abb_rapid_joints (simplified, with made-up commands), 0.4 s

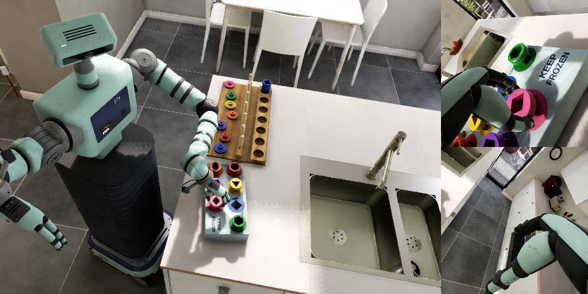R joints -18 106 70 92 149 -127 60, 313 -466 503, 0 0 -100, 100 0 0, 81, tips 13 -10 103, 18 89 104, 3 90 105. L joints 64 21 -63 92 65 -113 121, 504 0 82, 1 1 -100, -99 -17 -1, 43, tips 12 -11 105, 20 -66 105, 6 -67 106. Torso joints 356. Base. Camera 728 -578 1160, -24 59 -77, 89 46 8
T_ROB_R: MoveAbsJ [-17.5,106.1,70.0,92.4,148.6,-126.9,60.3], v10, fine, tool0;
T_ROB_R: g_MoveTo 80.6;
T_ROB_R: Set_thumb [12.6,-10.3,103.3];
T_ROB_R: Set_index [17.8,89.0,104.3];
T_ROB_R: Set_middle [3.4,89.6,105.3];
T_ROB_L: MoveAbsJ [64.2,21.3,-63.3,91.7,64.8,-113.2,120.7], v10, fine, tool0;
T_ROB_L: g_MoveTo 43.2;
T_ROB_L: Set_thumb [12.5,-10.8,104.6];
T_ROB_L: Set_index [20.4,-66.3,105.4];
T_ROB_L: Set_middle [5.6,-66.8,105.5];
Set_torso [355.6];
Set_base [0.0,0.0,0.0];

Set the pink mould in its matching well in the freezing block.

T_ROB_L: g_MoveTo 54.0;
T_ROB_L: Set_thumb [12.5,-3.4,104.6];
T_ROB_L: Set_index [20.5,-73.7,105.4];
T_ROB_L: Set_middle [5.6,-74.1,105.5];
Set_base [-0.1,0.0,0.0];
